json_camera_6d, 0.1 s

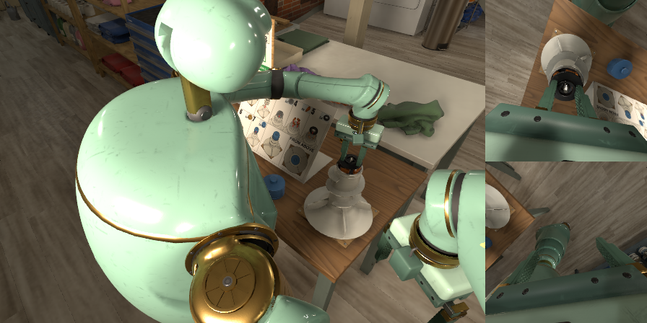R 256 199 474, 5 73 68, 25 65 -71, 110. L 310 -9 854, 5 73 68, -82 -35 45, 35. Base. Camera 850, -5 -73 -68
{"right": {"position": [0.256, 0.199, 0.474], "rotation": [0.967, -0.205, 0.153, 0.251, 0.653, -0.714], "gripper": 0.110}, "left": {"position": [0.310, -0.009, 0.854], "rotation": [-0.568, 0.581, -0.582, -0.821, -0.355, 0.447], "gripper": 0.035}, "base": [0.000, 0.000, 0.000]}

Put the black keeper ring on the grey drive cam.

{"right": {"position": [0.256, 0.199, 0.474], "rotation": [0.967, -0.205, 0.153, 0.251, 0.653, -0.714], "gripper": 0.110}, "left": {"position": [0.311, -0.005, 0.857], "rotation": [-0.568, 0.582, -0.582, -0.821, -0.354, 0.448], "gripper": 0.025}, "base": [0.000, 0.000, 0.000]}
